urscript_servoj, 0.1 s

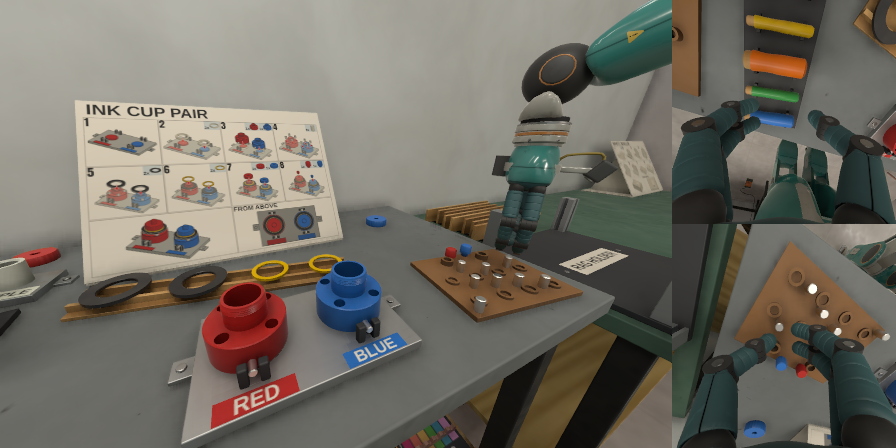R joints 84 99 -88 108 -77 69 83, 389 -435 58, -3 6 -100, -51 86 6, 16, tips 0 -17 145, 12 16 147, -12 16 146. L joints 84 77 -65 121 -85 89 -10, 396 248 115, -1 2 -100, 29 -96 -2, 53, tips 0 36 146, 12 -35 146, -12 -35 146. Torso joints 469. Base. Head -23 20. Camera 193 -37 209, 86 -37 -34, -40 -92 0
servoj([1.4718, 1.7282, -1.5415, 1.8777, -1.3521, 1.1983, 1.4501]) # right
rq_move(222) # right
set_thumb([0.000, -0.017, 0.145]) # right
set_index([0.012, 0.016, 0.147]) # right
set_middle([-0.012, 0.016, 0.146]) # right
servoj([1.4652, 1.3523, -1.1419, 2.1139, -1.4841, 1.5476, -0.1759]) # left
rq_move(147) # left
set_thumb([0.000, 0.036, 0.146]) # left
set_index([0.012, -0.035, 0.146]) # left
set_middle([-0.012, -0.035, 0.146]) # left
set_torso([0.469])
set_base([0.000, 0.000, 0.0000])
set_head([-0.4084, 0.3497])

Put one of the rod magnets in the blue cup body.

servoj([1.4623, 1.7205, -1.5448, 1.8665, -1.3548, 1.1876, 1.4432]) # right
set_middle([-0.012, 0.017, 0.146]) # right
set_index([0.012, -0.036, 0.146]) # left
set_head([-0.4060, 0.3497])
